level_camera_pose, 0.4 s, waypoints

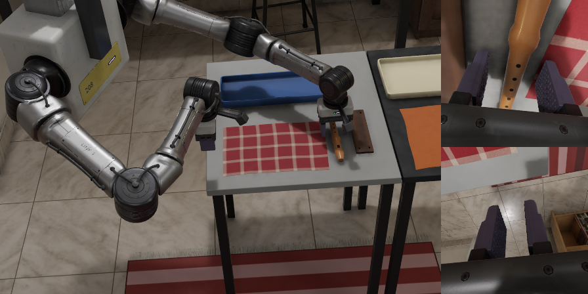R -137 1230 1274, 0 100 0, 0 0 -100, 24. L 221 1340 1412, 0 100 0, -100 0 -4, 55. Base. Camera 1359, -6 70 71, 100 8 0
R466808569500600500500500400024 L555835603500600500400500496055 B500500500

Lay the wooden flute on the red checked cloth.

L555835603500600500400500496015
